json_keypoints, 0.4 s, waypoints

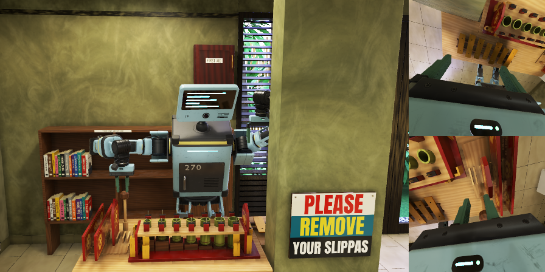R 441 -403 1001, 0 0 -100, 0 -100 0, 31. L 430 264 1234, 0 0 -100, 0 -100 0, 110. Base. Camera 2101 -131 1538, -98 7 -17, 7 100 1
{"right": {"points": [441.3, -402.4, 1121.3, 441.2, -377.0, 1001.2, 441.1, -428.4, 1001.4]}, "left": {"points": [429.9, 264.6, 1353.8, 430.0, 199.4, 1233.9, 429.7, 329.4, 1233.7]}, "base": [0.0, 0.0, 0.000]}

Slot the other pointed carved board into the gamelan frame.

{"right": {"points": [440.8, -401.1, 1121.4, 441.5, -375.9, 1001.3, 441.4, -427.3, 1001.6]}, "left": {"points": [429.3, 266.0, 1354.2, 429.3, 200.7, 1234.4, 429.1, 330.7, 1234.0]}, "base": [12.9, -37.1, 0.000]}
